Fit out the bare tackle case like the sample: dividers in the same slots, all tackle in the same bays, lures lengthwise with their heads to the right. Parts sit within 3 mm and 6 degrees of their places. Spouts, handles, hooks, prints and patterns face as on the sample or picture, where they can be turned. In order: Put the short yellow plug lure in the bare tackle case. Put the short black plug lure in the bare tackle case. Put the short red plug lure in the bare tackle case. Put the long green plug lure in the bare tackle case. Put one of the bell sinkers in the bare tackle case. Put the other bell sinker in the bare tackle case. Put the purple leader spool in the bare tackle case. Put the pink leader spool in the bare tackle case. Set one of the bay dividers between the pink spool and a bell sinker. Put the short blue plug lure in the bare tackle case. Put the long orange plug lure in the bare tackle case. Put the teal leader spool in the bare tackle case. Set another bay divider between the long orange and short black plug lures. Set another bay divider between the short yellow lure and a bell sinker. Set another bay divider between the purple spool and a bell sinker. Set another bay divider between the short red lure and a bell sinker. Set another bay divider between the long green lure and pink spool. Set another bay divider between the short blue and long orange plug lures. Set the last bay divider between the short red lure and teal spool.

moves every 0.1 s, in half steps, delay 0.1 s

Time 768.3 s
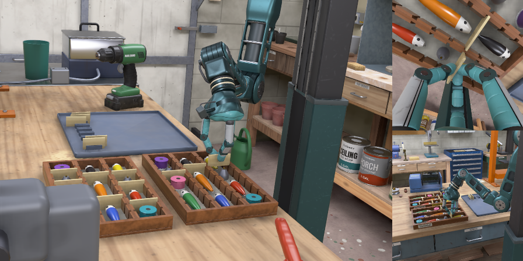C518 R522611543500600496461504592000t500489653i506503651m495503651e543583615

hold
R500504500
R500508500
R500514500
R500518500
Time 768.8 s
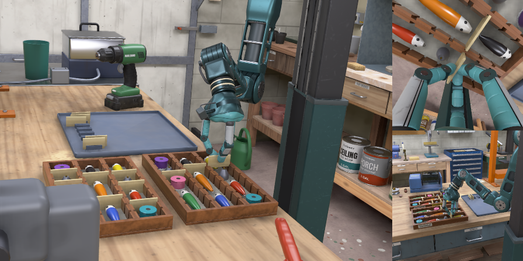C518 R522612543500600496461504592000t500489653i506503651m495503651e543583615

R500516500
R500512500t500519490i480488485m520488485
Rt500507497i493496496m507496496
Rt500499500i501500500m499500500
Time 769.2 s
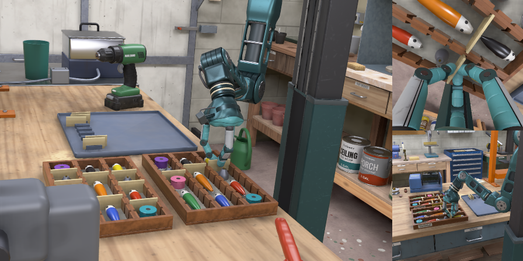C518 R522615543500600496461504592000t500489653i506503651m494503652e543583616

Rt500499500
Rt500499499i501501499m499501499
Rt500499499i502501499m498501499
Rt500497499i503502500m497502500
hold
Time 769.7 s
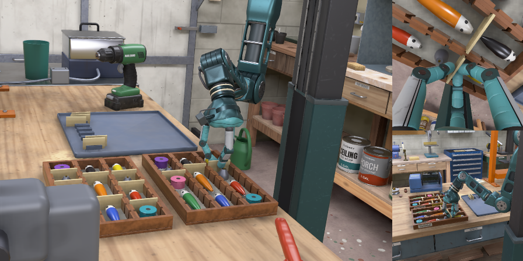C518 R522615543500600496461504592005t500485653i508505651m492505651e543583616

hold
Rt500501500i502501500m498501500
Ri502501501m497501500
Ri502501501
Ri502501501m498501501
R500498500
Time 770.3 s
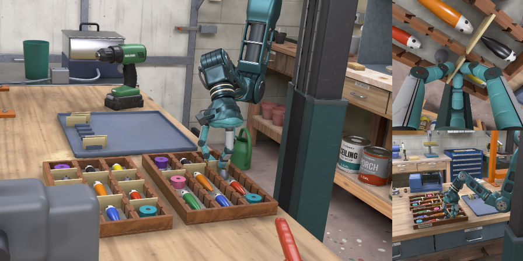C518 R522615543500600496461504592012t500484652i511507652m488507652e543583616

R500482500
R500468500
R501474496504500501500
R503486490508500499500
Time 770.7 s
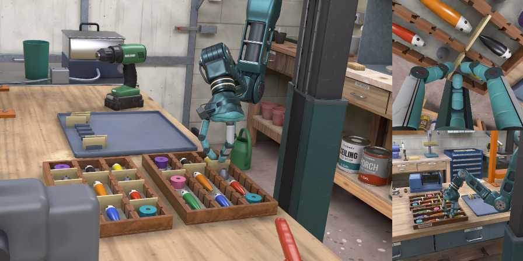C518 R522611543500600496461503592014t500485652i513507652m487508653e543583615

R506496487
R504502485
R502510491
R501512498
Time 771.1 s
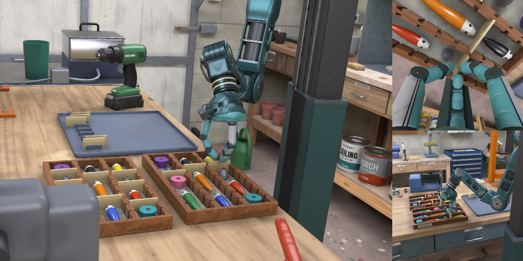C518 R523611541500600500461500592014t500485652i513507652m487508653e541582611

R502512501
R500514500
R500510500
hold
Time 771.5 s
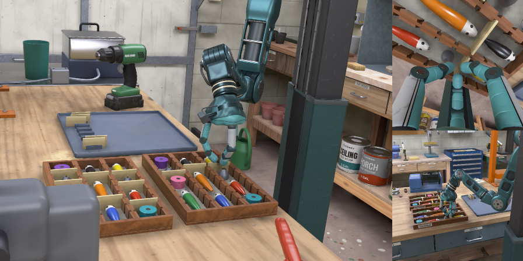C518 R523612540500600499461501592013t500485652i513507652m487507652e542582611

R500494500m499501500
R500482500
R500484500
hold
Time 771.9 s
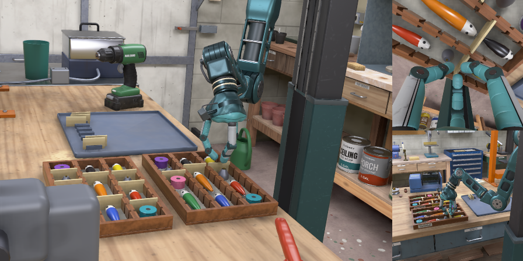C518 R523610540500600500461500592014t500484652i513507652m487508652e541582611

hold
hold
R481490505
R460482512
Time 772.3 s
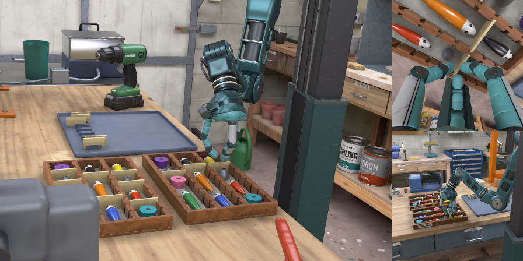C518 R523610541500600499461501592014t500484652i513507652m486508652e541582611

R434486519498502499500
R410494526t500497500i503502500m497501500
R394498531496500499500t500491500i508505500m493504500
R386500535496500499500t500486500i512507500m488507500
